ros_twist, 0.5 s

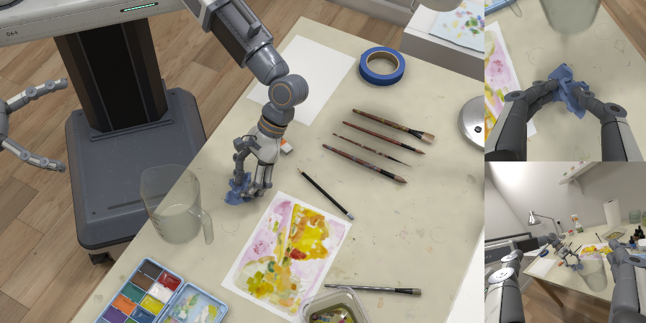R 529 -64 333, 21 97 -9, 90 -23 -37, 126, tips 0 -75 146, 12 74 147, -12 74 147. L 546 253 20, 27 -49 -83, -95 -30 -13, 24, tips 0 19 146, 12 -19 147, -12 -26 147. Camera 1234 122 1147, -55 11 -83, 25 97 -4

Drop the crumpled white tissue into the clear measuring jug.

right_twist: {linear: {x: 0.000, y: 0.000, z: 0.000}, angular: {x: 0.00, y: 0.00, z: 0.00}}
right_gripper: {position: 0.126}
right_thumb: {thumb_x: 0.000, thumb_y: 0.000, thumb_z: 0.000}
right_index: {index_x: 0.000, index_y: 0.000, index_z: 0.000}
right_middle: {middle_x: 0.000, middle_y: 0.000, middle_z: 0.000}
left_twist: {linear: {x: -0.001, y: 0.001, z: 0.000}, angular: {x: 0.03, y: -0.05, z: 0.00}}
left_gripper: {position: 0.007}
left_thumb: {thumb_x: 0.000, thumb_y: -0.014, thumb_z: 0.000}
left_index: {index_x: 0.000, index_y: 0.014, index_z: 0.000}
left_middle: {middle_x: 0.000, middle_y: 0.012, middle_z: -0.001}
